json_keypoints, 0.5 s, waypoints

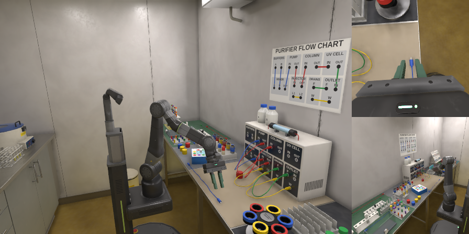R 339 -437 86, 1 -50 -87, -100 -1 0, 26. Base. Camera -112 -1289 683, 26 94 -23, 96 -28 -4
{"arm": {"points": [338.6, -377.3, 190.3, 362.3, -436.8, 86.2, 316.6, -437.5, 86.2]}, "base": [0.0, 0.0, 0.000]}

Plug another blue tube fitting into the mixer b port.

{"arm": {"points": [338.9, -379.2, 119.8, 362.2, -438.8, 15.7, 316.5, -439.2, 15.7]}, "base": [0.2, 0.0, 0.000]}
